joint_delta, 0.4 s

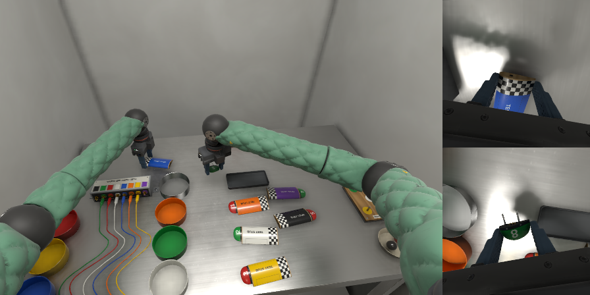R joints 47 42 -59 102 -124 91 -140, 771 -216 93, 9 2 -100, 17 -98 0, 48. L joints 58 8 -59 52 50 -89 -82, 973 27 28, -1 1 -100, 89 -46 -2, 59. Torso joints 852. Camera 148 -31 769, 71 -24 -66, -32 -95 0

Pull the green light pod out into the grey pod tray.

R455578525520507467546490 L496494498482496515495519
